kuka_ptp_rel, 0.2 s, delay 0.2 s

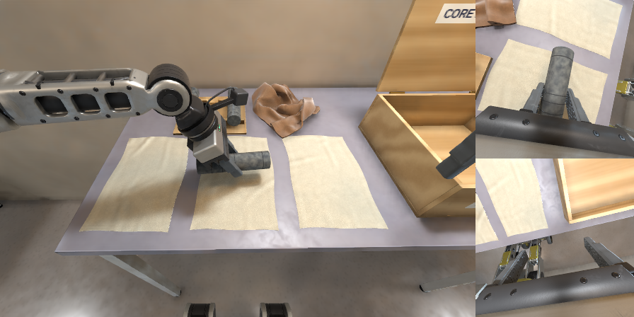R joints 153 86 -125 130 -69 109 -134, 278 -337 199, 0 0 -100, 0 -100 0, 110. L joints 87 35 -94 111 89 -58 -9, 403 6 59, 5 -46 -88, -99 -10 -1, 41. Torso joints 378. Base. Head 0 49. Camera 119 0 399, 66 0 -75, 0 -100 0

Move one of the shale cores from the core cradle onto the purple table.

L: PTP_REL {A1 -1.31, A2 -0.16, A3 -0.51, A4 -0.81, A5 -0.18, A6 0.55, A7 -2.62}
L: GRIP(30.0)
